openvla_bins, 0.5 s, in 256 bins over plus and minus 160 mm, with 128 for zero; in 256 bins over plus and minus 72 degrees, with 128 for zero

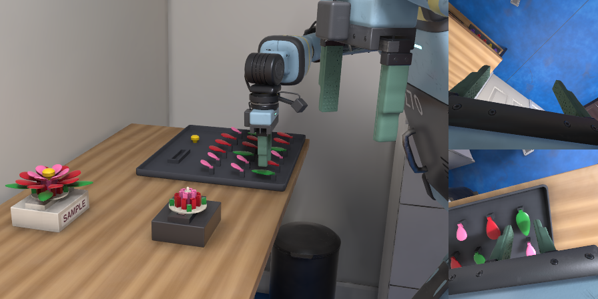R 94 20 1284, 2 96 29, -25 29 -93, 36. L 136 -38 577, -3 95 30, 27 30 -91, 110. Base. Camera 470, 2 -95 -31

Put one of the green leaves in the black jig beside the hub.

128 147 134 128 127 128 84 128 128 128 128 128 128 255 128 128 128
